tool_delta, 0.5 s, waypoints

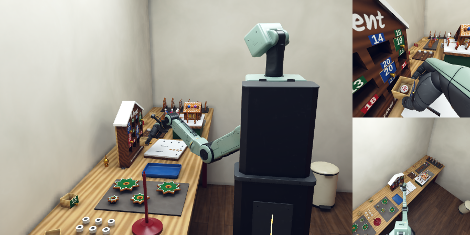R -193 658 1809, -63 78 1, 3 1 100, 33, tips 19 20 149, 20 92 150, 8 54 76, -13 52 68. Base. Camera 1611, -1 28 96, 100 2 0

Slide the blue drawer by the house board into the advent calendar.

R504503511500507500484t502520497i502481497m500499500r500500500 B500500500
